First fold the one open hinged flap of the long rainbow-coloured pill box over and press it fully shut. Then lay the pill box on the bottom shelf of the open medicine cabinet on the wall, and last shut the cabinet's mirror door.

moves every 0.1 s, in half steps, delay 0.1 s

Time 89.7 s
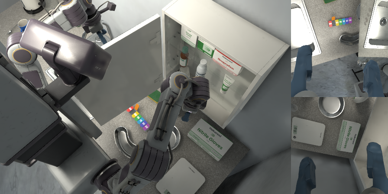C564 R524694330493599513529490595072e492647277 L448679401522597488527483405072e391642367

hold
B495500499
B481500496
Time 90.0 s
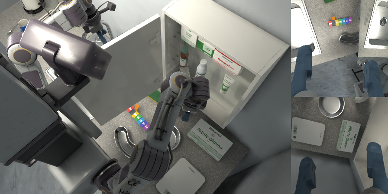C564 R524694330493599513529490595072e492647277 L448679401522597488527483405072e391642367

B466500492
B456499489
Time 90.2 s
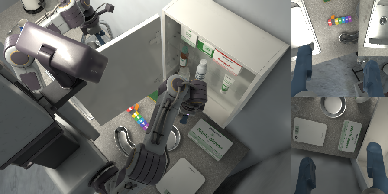C564 R519694324493599513530490595072e486647271 L444679395522597488526483405072e386642362

B456499490
B466500492
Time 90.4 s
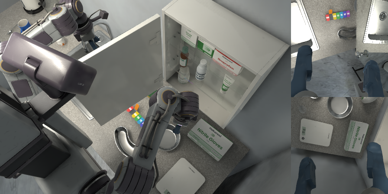C564 R512694315493599513532490594072e479647263 L439679387522597488524482405072e380642355

B483500496
hold
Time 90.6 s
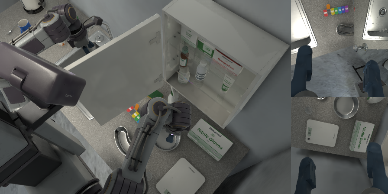C564 R509695311493599513532490594072e476647260 L436679384521597488523483404072e378642353

hold
hold
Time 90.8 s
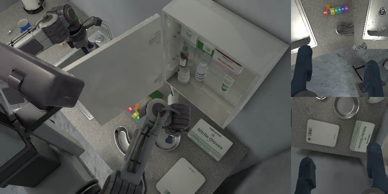C564 R509694311494599513532490594072e475647259 L436679384522597488523483404072e377642352

hold
hold
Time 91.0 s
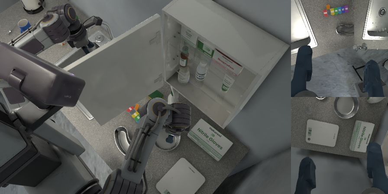C564 R509694311494599513532490594072e476647259 L436679385522597488523483404072e378642353

R490544512504504508500e536518476 L504546504500510494500
R478588526508510516500e572540458 L508590508500518488500
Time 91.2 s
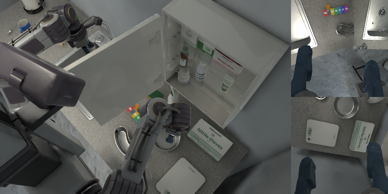C564 R509696312493599513533490594072e477648258 L436681385522597487522482404072e377643355

R470618534510514522500 L512620510500526484500
R468620536512516524500 L512624508502526482500
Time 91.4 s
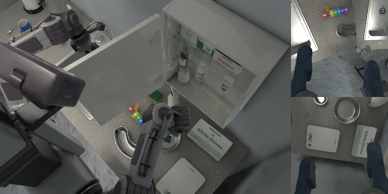C564 R506707315487598516537490592072e485653254 L437692386525596485514481403072e371647365

R468620536514516524500 L514626508502528480500
R468622538514516524500 L512626508502528480500
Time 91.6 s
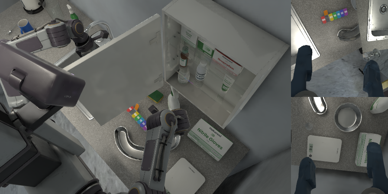C564 R503718318480596520542490590072e493660252 L439703387529594484504482402072e366653373

R470622538514516524500 L512626508500526480500
R472622538514514524500 L512626508500526482500
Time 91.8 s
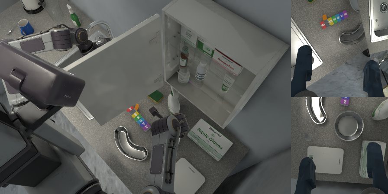C564 R501729322475594524547490587072e498667252 L440715387533593481495482402072e364659379

R472622540514514524500 L514628508500526482500
R474622542512514524500 L516628510502526482500
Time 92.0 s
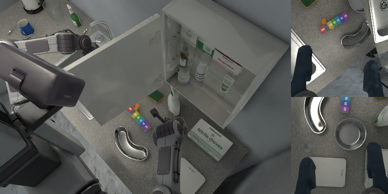C564 R499737324470591528551490586072e501670252 L441723388535591479488482402072e364661381

R476622542512516524500 L516628510502526480500
R476622544512516524500 L516628508502526480500
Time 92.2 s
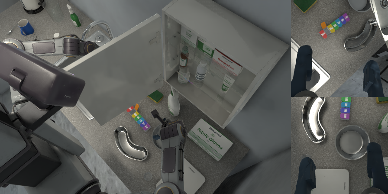C564 R496751329464587533556492583072e506681255 L443737389538589476477484404072e366669387

R476622544512516524500 L516628508500526480500
R478620546514514524500 L518628510500526480500
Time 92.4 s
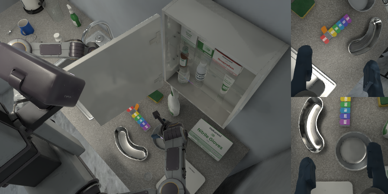C564 R494759332460584536559494580072e507685257 L444746389541587473470485406072e367672389

R480620546514514524500 L518626510500526480500
R480622546514514522500 L520626510502524480500
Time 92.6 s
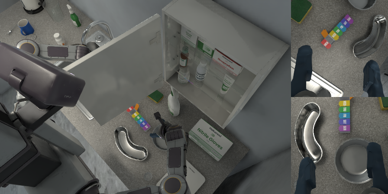C564 R492770337455580541563495578072e508694260 L446757390543585469462487409072e370678392

R482622546512516522500 L520628510502524482500
R482616544512514522500 L520628510502524482500
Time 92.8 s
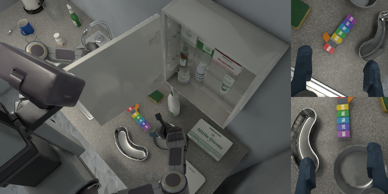C564 R490783342450573547567498574072e507708266 L448771391546582465452490413072e377688395

R488580530508510514500 L522628508502526482500
R494540514 L522628508502526480500
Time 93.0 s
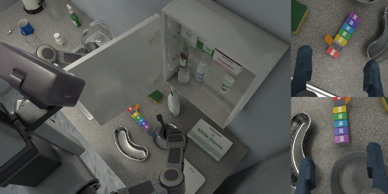C564 R489792345448569550569500572072e505716269 L450783392547580462445492417072e382696396

R500510504 L524628508502524480500
L520620508500522482500
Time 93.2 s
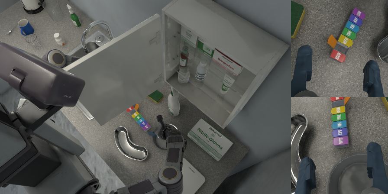C564 R489793346448569551570500571072e505717270 L453794393548577458438496422072e387707395

L512584504502516486500
L504542502502508492500
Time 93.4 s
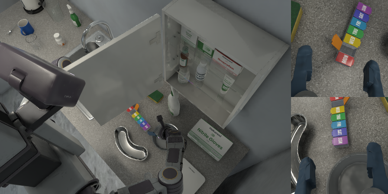C564 R489793346448569551570500571072e505717270 L454803393548575454433498426072e391716393

L502512502
hold
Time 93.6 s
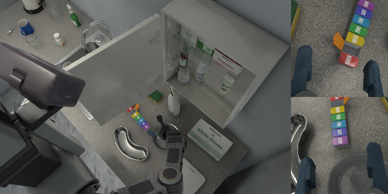C564 R489793346448569551570500571072e505717270 L454805394549574455432500427072e391718392

hold
L518534472
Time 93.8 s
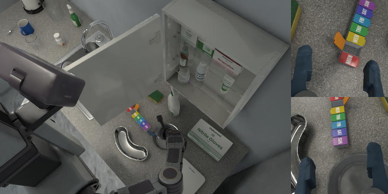C564 R489793346448569551570500571072e505717270 L454805394549574455432500426072e391718392

L534568450
L536584442
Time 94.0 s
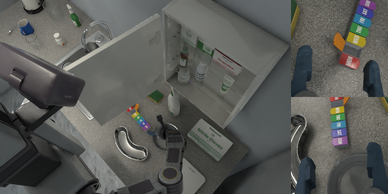C564 R488793346448569551570500571072e505717270 L457810390549574455432500427072e394723390

L522576456500500500500
L498544470
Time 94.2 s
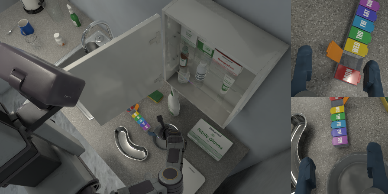C564 R489793346448569551570500571072e505717270 L459817385549574454432500427072e397729386

L484512476
L476482478
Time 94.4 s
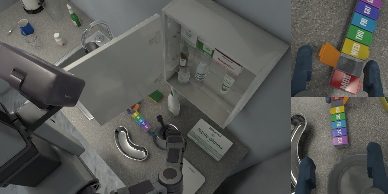C564 R489793346448569551570500571072e505717270 L459819383549574454432500427072e397731385

L472468478
L468472470
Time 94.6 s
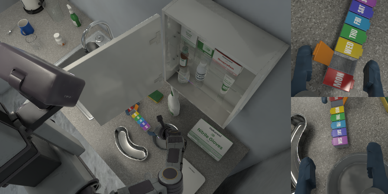C564 R489793346448569551570500571072e505717270 L456817382549574455432500426072e395728387

L464484462
L462500456
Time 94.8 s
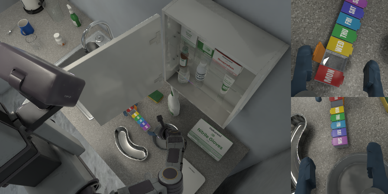C564 R489793346448568551570500571072e505717270 L453815379549574455432500426072e393724390

L462512456
L468524460
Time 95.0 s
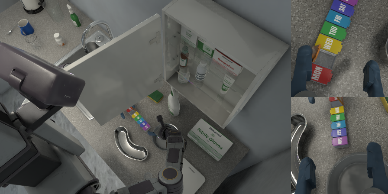C564 R489793346448568551570500571072e505717270 L449815374549574455432500426072e390722392

L474532468
L484534480
